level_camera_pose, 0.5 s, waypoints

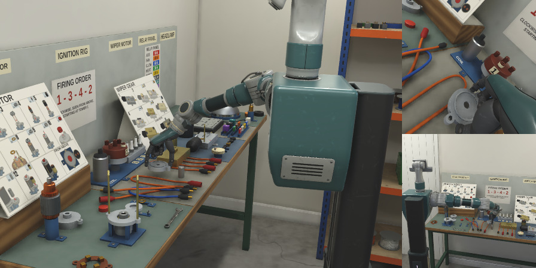R -130 606 1652, -3 100 -7, -100 -3 -8, 44, tips 15 10 125, 15 94 126, 6 44 64, -10 41 56, -22 42 51. Base. Camera 656, 1 28 96, 100 -4 0
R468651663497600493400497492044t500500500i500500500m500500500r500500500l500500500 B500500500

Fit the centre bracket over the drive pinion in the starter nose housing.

R464640634497600492401496488030t501520498i501482501m500501499r500502499
